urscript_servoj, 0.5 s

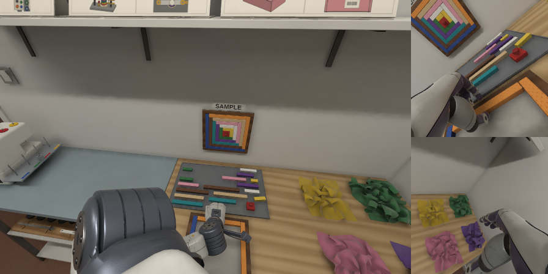R joints 105 10 -74 81 -113 97 -114, 595 35 522, 0 0 -100, 100 0 0, 96, tips 15 -12 123, 21 106 124, 4 106 125, -13 107 122, -28 104 102. L joints -29 14 1 119 -35 -64 68, 351 388 31, 16 21 -97, -61 -75 -26, 15, tips 15 -26 124, 15 -67 125, 7 -43 74, -10 -40 66, -21 -39 59. Torso joints 791. Base. Camera 95 75 739, 42 70 -58, 86 -52 0
servoj([1.8314, 0.1738, -1.2949, 1.4135, -1.9808, 1.7007, -1.9820]) # right
rq_move(0) # right
set_thumb([0.015, -0.012, 0.123]) # right
set_index([0.021, 0.106, 0.124]) # right
set_middle([0.004, 0.106, 0.125]) # right
set_ring([-0.013, 0.107, 0.122]) # right
set_little([-0.028, 0.104, 0.102]) # right
servoj([-0.5117, 0.2356, 0.0259, 2.0832, -0.6038, -1.1129, 1.1819]) # left
rq_move(216) # left
set_thumb([0.015, -0.026, 0.124]) # left
set_index([0.015, -0.067, 0.125]) # left
set_middle([0.007, -0.043, 0.074]) # left
set_ring([-0.010, -0.040, 0.066]) # left
set_little([-0.021, -0.039, 0.059]) # left
set_torso([0.791])
set_base([0.000, 0.000, 0.0000])

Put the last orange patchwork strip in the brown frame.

servoj([-0.5328, 0.2219, 0.0183, 2.1198, -0.6197, -1.1278, 1.1760]) # left
rq_move(224) # left
set_thumb([0.015, -0.028, 0.125]) # left
